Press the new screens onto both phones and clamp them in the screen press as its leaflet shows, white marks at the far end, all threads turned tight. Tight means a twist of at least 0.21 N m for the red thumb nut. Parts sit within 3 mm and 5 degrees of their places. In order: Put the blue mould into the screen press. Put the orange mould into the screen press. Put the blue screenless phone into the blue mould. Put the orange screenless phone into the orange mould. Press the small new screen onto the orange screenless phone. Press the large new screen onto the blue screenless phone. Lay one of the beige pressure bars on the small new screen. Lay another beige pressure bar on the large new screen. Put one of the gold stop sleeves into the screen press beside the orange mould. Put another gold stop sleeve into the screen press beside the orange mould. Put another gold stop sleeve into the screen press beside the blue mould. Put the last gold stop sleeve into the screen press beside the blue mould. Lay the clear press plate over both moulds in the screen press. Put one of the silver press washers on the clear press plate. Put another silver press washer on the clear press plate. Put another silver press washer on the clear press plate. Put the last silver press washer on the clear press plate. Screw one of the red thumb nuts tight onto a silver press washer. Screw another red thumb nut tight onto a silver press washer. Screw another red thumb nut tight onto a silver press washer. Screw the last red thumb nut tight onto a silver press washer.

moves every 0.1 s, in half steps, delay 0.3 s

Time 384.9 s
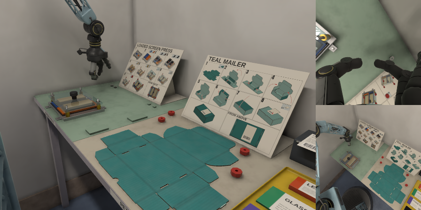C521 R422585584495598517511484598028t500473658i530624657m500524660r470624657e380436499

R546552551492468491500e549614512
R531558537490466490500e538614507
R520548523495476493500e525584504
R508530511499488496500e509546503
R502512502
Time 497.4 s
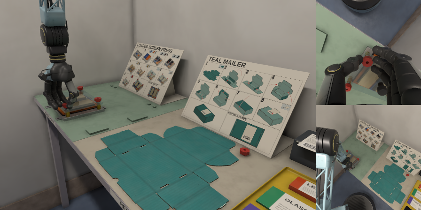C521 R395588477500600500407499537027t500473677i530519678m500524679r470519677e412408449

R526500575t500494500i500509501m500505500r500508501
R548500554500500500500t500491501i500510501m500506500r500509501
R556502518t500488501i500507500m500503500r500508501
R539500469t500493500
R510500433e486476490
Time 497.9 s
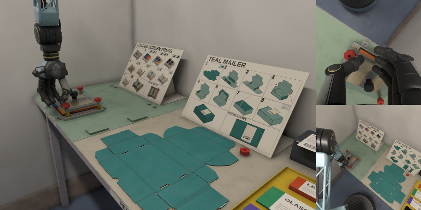C521 R397588491500600500407500537036t500472676i530528678m500531679r470527678e416412451

R472500424t500499500m500499499
R444500435t500504499
R438500483t500508499
R456500528t500508499
R493500564t500504500
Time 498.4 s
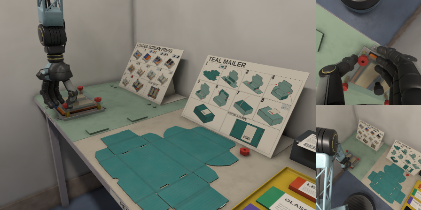C521 R396588479500600500407500537046t500461677i530530678m500531678r470530678e411408450

R524498579t500502500
R552500562
R558504520t500493501
R539500469t500495501
R510498433t500496501
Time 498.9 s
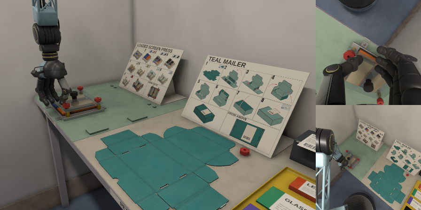C521 R397588491500600499407501537036t500471675i530530678m500530678r470530678e415412451

R474500423
R443502431
R438500481t500507499
R456500528t500507498e486508511
R494500566t500503499
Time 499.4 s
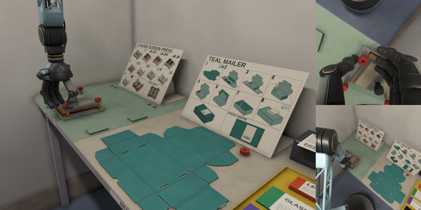C521 R396588478500600500407500537046t500462677i530530678m500530678r470530678e410408450

R527498581
R554500563
R560504520t500494502
R539502467t500495501
R508500433
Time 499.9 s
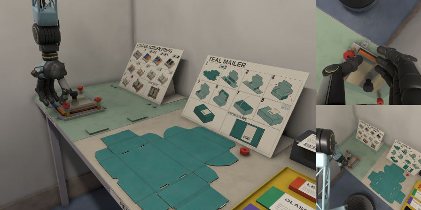C521 R395588491501600500407501537036t500471675i530530678m500530678r470530678e416412451

R474500423
R445500433t500504500
R438498483t500507499
R455500530t500507499
R494500566t500503499
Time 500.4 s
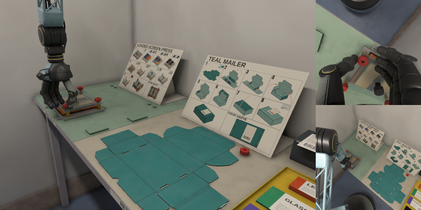C521 R397588478500600500407500537045t500462677i530530678m500530678r470530678e410408450

R526500579
R554502562t500496501
R558504520t500493502
R539500469e529494483
R510498433t500496501
